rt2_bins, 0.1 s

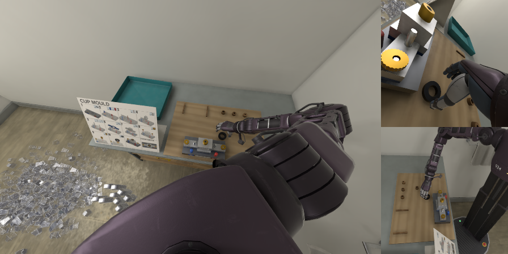R 307 -367 60, 6 -4 -100, 84 54 3, 68, tips 13 -1 105, 18 80 106, 3 79 106, -10 80 102, -23 81 89. Base. Head -28 62. Camera 107 -34 768, 42 -22 -88, -47 -88 0

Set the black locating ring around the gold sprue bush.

0 128 128 126 130 130 128 40 128 128 128 128 128 128 128 128 128 128 128 128 128 128 128 128 128 128 128 128
